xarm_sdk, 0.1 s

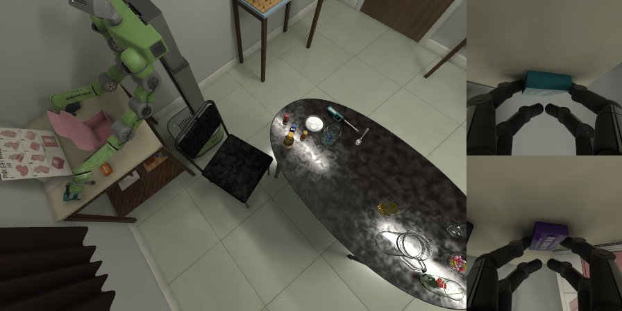R 770 -292 26, 67 -20 -71, 30 96 1, 37, tips 18 -25 147, 18 28 146, -18 11 143, -18 -11 143. L 875 264 29, 81 -16 -57, 19 98 0, 53, tips 19 35 146, 18 -35 147, -18 -8 142, -18 9 142. Base. Camera 97 1104 1092, -12 -34 -93, -78 61 -13
right.set_servo_cartesian([770.5, -291.6, 26.4, 179.5, 44.5, 162.4])
right.set_gripper_position(246)
right.move_thumb(18.1, -24.6, 146.6)
right.move_index(18.4, 28.0, 146.3)
right.move_middle(-18.4, 11.3, 142.8)
right.move_ring(-18.4, -11.1, 142.7)
left.set_servo_cartesian([874.7, 264.2, 29.0, -179.6, 55.4, 169.1])
left.set_gripper_position(361)
left.move_thumb(18.5, 34.7, 146.5)
left.move_index(18.4, -34.8, 146.5)
left.move_middle(-18.4, -8.1, 142.4)
left.move_ring(-18.4, 9.4, 142.4)
base.move(0.0, 0.0, 0.0)

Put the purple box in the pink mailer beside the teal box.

right.set_servo_cartesian([766.8, -288.1, 25.4, 179.9, 42.7, 164.0])
right.set_gripper_position(148)
right.move_thumb(18.2, -14.3, 143.6)
right.move_index(18.4, 12.9, 142.4)
right.move_middle(-18.4, 11.1, 142.9)
right.move_ring(-18.4, -11.6, 142.8)
left.set_servo_cartesian([859.4, 264.0, 29.5, -179.6, 52.9, 170.1])
left.set_gripper_position(259)
left.move_thumb(18.5, 25.8, 145.1)
left.move_index(18.4, -19.4, 143.7)
left.move_middle(-18.4, -8.5, 142.7)
left.move_ring(-18.4, 9.9, 142.8)
base.move(0.2, 0.0, 0.0)
